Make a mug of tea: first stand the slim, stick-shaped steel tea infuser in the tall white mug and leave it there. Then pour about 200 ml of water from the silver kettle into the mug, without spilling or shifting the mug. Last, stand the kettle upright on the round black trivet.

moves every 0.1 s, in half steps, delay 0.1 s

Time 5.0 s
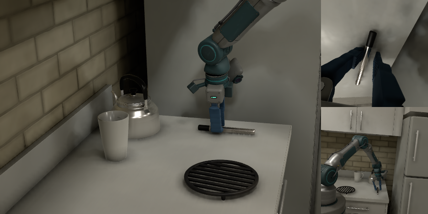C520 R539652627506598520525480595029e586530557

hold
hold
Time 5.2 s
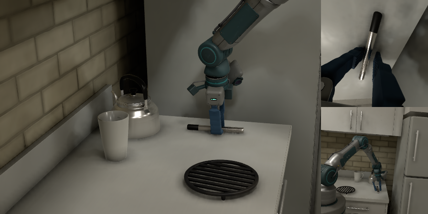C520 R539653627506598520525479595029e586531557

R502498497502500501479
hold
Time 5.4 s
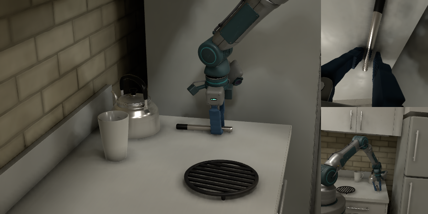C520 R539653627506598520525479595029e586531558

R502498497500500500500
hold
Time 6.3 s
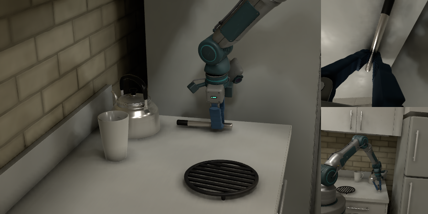C520 R539650627505598520525479594014e587529557

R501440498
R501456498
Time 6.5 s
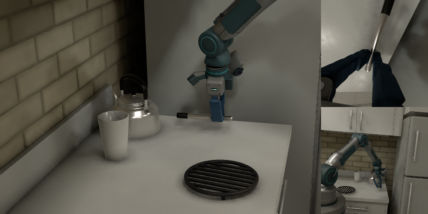C520 R539643627505598520525479594014e588526555

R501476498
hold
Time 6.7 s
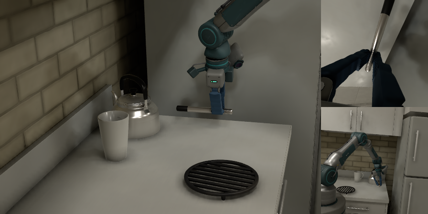C520 R539639627505598520525479594014e589524554

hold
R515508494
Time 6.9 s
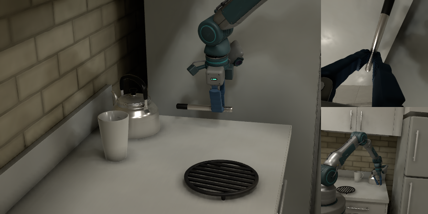C520 R539638627506598520525479594014e589523554

R529520489
R547534485
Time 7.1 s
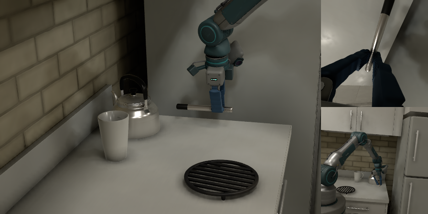C520 R540638627506598520525479594014e590523554

R553542483
R544544486
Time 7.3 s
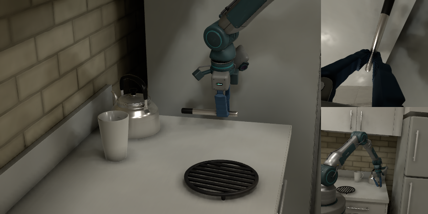C520 R545642626506598520525479594014e591522554

R528540490
R516530493
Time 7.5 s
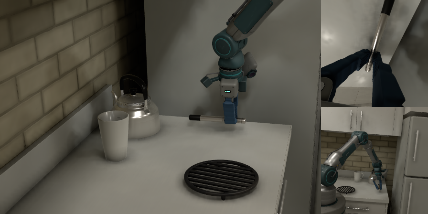C520 R550647624505598520525479594014e592522555

R509520496500500500518
R504508497
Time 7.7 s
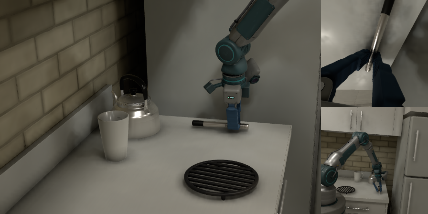C520 R551651624505598520525479594014e592523556

hold
hold
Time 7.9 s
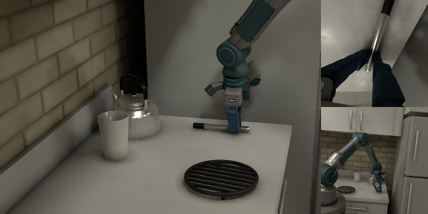C520 R552653624506598520525480595014e592524557

hold
hold
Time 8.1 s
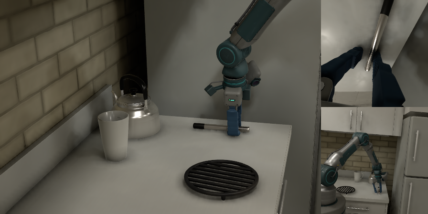C520 R552652624505598520525479594031e592524557

R502496497
R498488499
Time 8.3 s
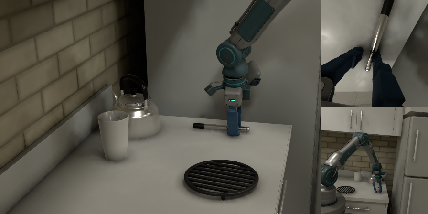C520 R551652624505598520525479595031e592524557

R495476502
R483462506500500500503
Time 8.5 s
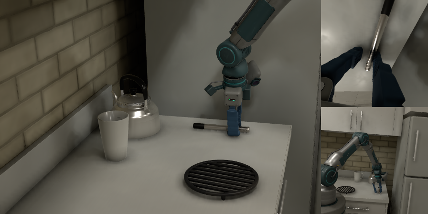C520 R551652624505598520525480595032e592524557

R470456509
R449464513
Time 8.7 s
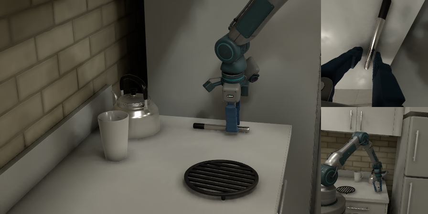C520 R550648625505598520525480595032e592523556

R431474517
R421480518
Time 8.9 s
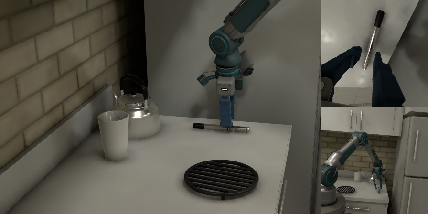C520 R545644626505598520525480595035e591524555

R424478517
R439482514502500501500
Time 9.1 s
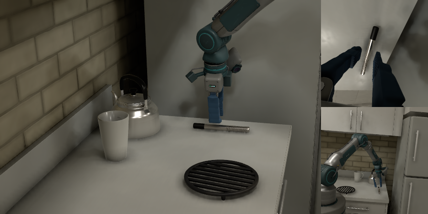C520 R536643628506598519525480595035e587528556

R456486510
R477492504
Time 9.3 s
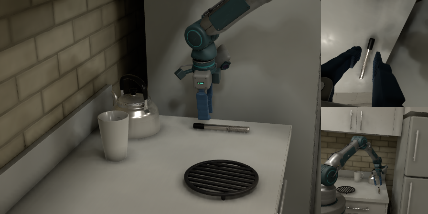C520 R529641630506598519525480595035e584533556

R494494499
hold
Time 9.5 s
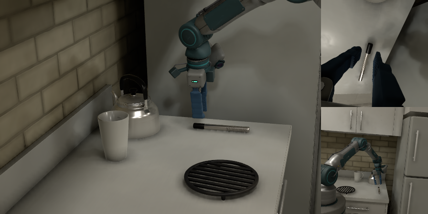C520 R526640631506598520526479594035e582535556

hold
R503514499
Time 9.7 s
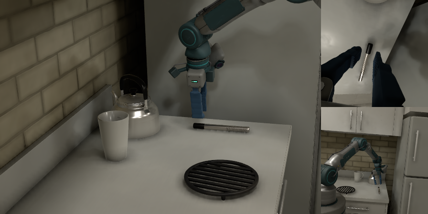C520 R526640631506598520526479594035e582534556

R503532499500502500496
R504546497
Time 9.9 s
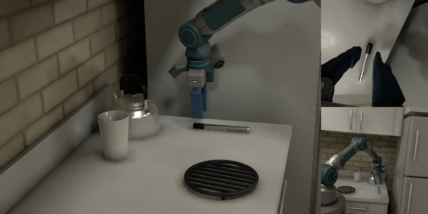C520 R526641631505598520526479594035e582535557

R502546497502502501494
R502540497
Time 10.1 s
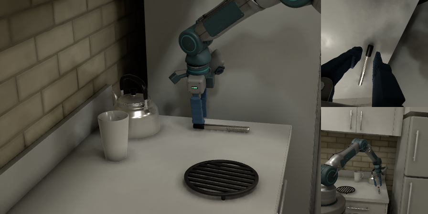C520 R527646631506598520526480594031e581538558

R502526497
hold
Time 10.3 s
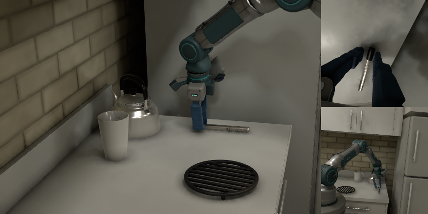C520 R527651631506598520527479594029e580540558

R502500497
R503500499500500500480
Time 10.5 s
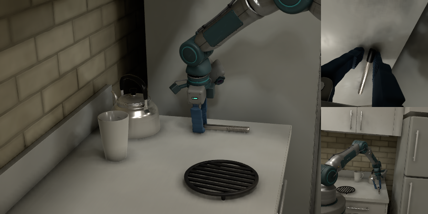C520 R527653631505598520527479594029e580541559

hold
hold
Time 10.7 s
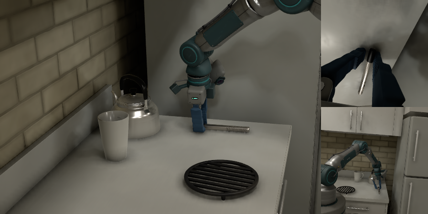C520 R527653631506598520527479594016e580541559

R502496497
R502488497
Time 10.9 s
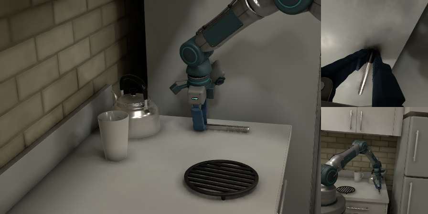C520 R527653631506598520527479594015e580541559

R502474497
R501454498
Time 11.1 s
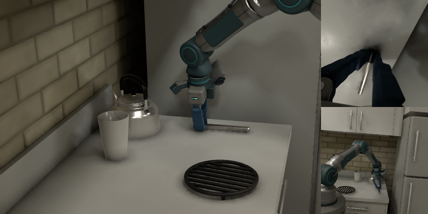C520 R527653631506598520527479594015e580541559

R502438497
R501436498
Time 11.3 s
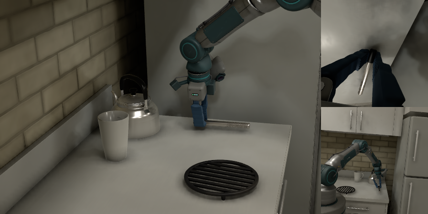C520 R527649631505598520527479594015e581538558

R502448497
R501466498
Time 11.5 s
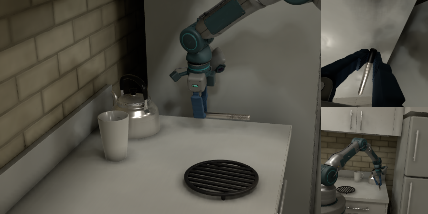C520 R527642631505598520527479594015e582535557

hold
hold
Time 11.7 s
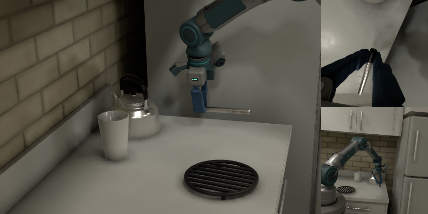C520 R527638631505598520527479594015e583533556

hold
R491486491497498505500
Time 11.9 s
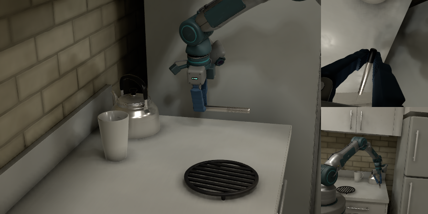C520 R527638631506598520527479594015e583533556

R481476485494496510500
R464458473490492522500
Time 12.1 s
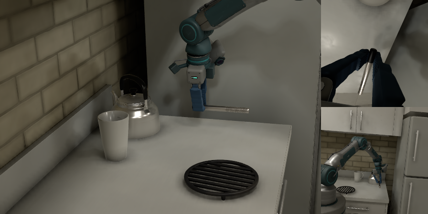C520 R525637631503598519527481595015e583533556

R450446463487488532500
R435428452484484541500
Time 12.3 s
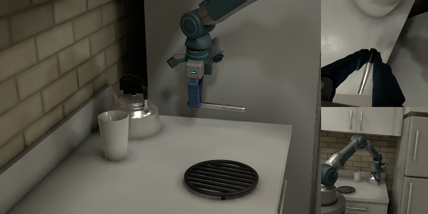C520 R521633628494599515525487596015e584530555

R424420447483482548500
R418416445483480552500
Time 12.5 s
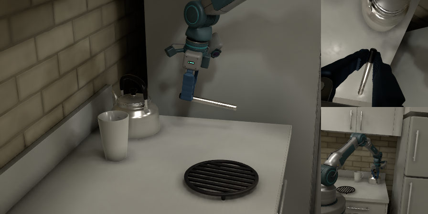C520 R514625623479597509520496598015e587526553

R416416444484482553500
R415418443489484553500
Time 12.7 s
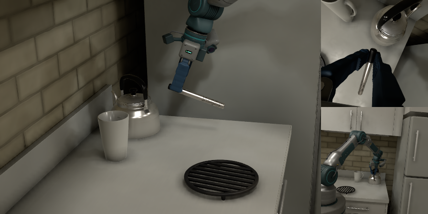C520 R505617617461592501513504599015e589521552

R413420443493486553500
R412422440498488554500
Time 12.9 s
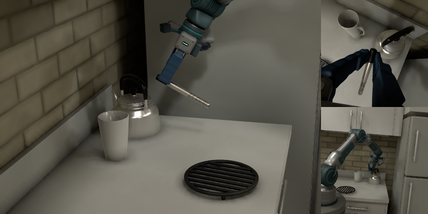C520 R496609612445583496507510599015e591518550

R412424440500492553500
R411428442502496549500
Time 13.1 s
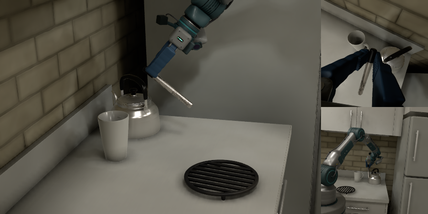C520 R486601606431572493501511599015e592516548

R409434441505498549500
R408438440507502545500
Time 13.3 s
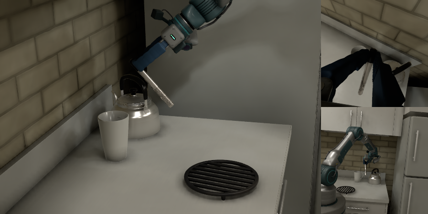C520 R477594600420559493498509600015e591514545

R410444439509506542500
R419450444510508535500
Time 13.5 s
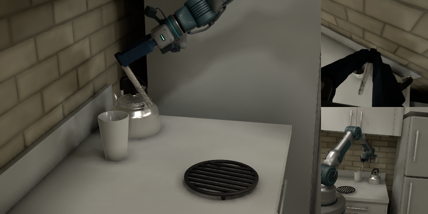C520 R467588594411546495498506600015e589514542

R430458452510508531500
R450470466506508522500
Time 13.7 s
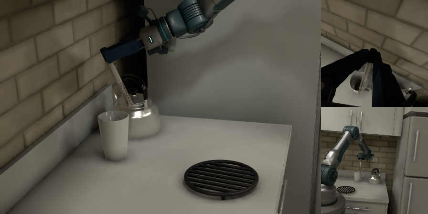C520 R459583589407536499500503600015e586514539

R470482476504506514500
R487490486
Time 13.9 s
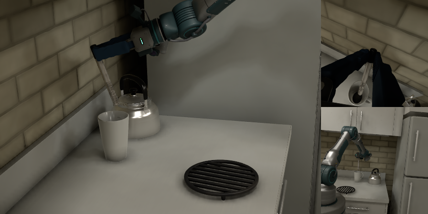C520 R454581586404529502503501600015e583514536

hold
hold
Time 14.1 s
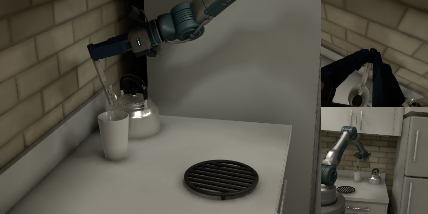C520 R453580585404528503503500600015e583514535

R502496497
hold
R502496497502500501500
R502506497
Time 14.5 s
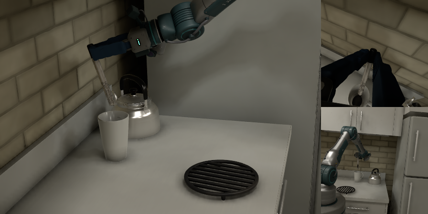C520 R453580585404528503503500600015e583514535

R505522496
R505544496
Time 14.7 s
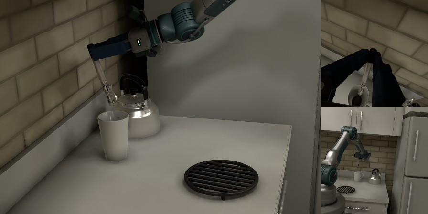C520 R453581585404527503503499600015e582514535

R506564497
R508578498499500497500
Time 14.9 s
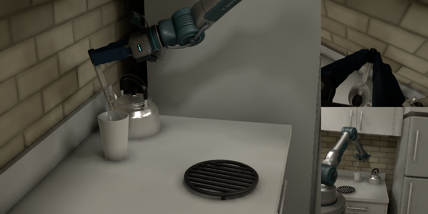C520 R453585585404527503503500600015e581516536

R509582496
R509578496500500500500
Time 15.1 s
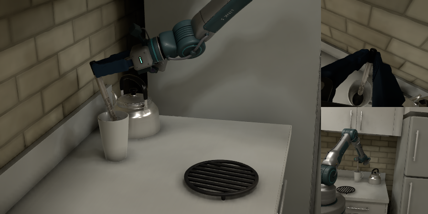C520 R453594585404528503503500600015e579520538

R507572495
R506560497
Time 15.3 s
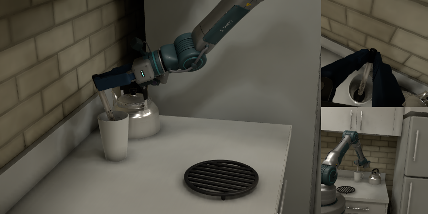C520 R454602584404528503503500600015e577524540

R506546497
R505534498
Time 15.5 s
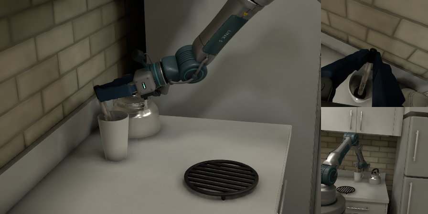C520 R455609584404528503503500600015e575527541

R504522497
R502512497500500500515
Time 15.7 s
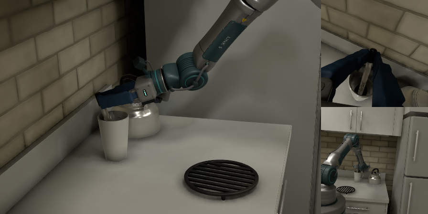C520 R455613585404528503503500600015e574530542

hold
R502498497
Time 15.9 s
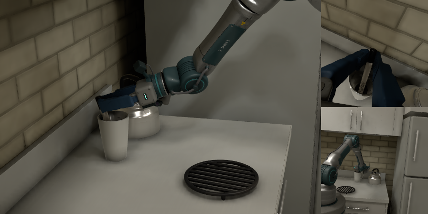C520 R455615585404528503503500600015e573531543

hold
hold
